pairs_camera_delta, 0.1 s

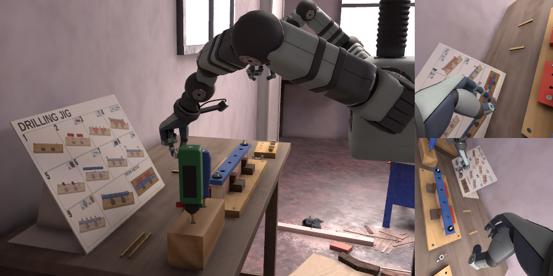R 177 -187 1422, 0 97 23, -97 6 -23, 23, tips 14 15 90, 14 64 91, 5 37 62, -9 34 55. L -80 38 1101, 0 97 23, 74 15 -66, 6, tips 14 -26 105, 15 -50 106, 5 -38 52, -9 -36 47. Base. Camera 432, 0 -97 -23

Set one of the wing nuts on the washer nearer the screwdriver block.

R: position x=+6 y=-2 z=-2 rotation rx=+0.1 ry=-0.1 rz=+0.4 grip=-1 thumb thumb_x=+0 thumb_y=+0 thumb_z=+0 index index_x=+0 index_y=+0 index_z=+0 middle middle_x=+0 middle_y=+0 middle_z=+0 ring ring_x=+0 ring_y=+0 ring_z=+0 | L: position x=+5 y=-3 z=-2 rotation rx=+0.1 ry=+0.0 rz=+0.3 grip=-6 thumb thumb_x=+2 thumb_y=-13 thumb_z=-4 index index_x=+0 index_y=+13 index_z=-5 middle middle_x=+0 middle_y=+0 middle_z=+0 ring ring_x=+0 ring_y=+0 ring_z=+0 | base forward=-50 left=+1 turn_left=+0.0
